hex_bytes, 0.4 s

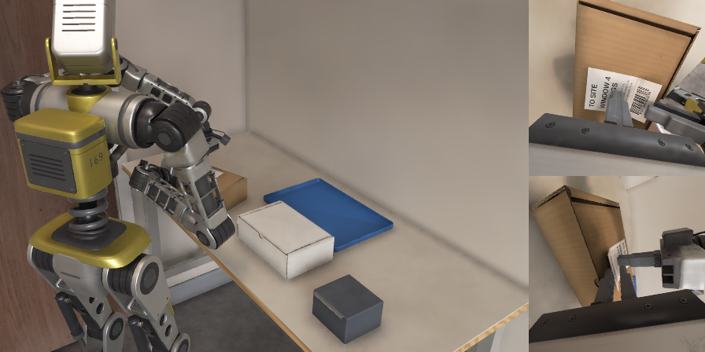R -227 769 1478, 54 37 76, 22 -93 30, 12. L -191 777 1527, 1 100 0, -58 1 -81, 0. Base. Camera 865, 0 46 89, 100 -1 0

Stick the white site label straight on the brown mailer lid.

8038177BC800800800E40800800800800800800FFF800800800
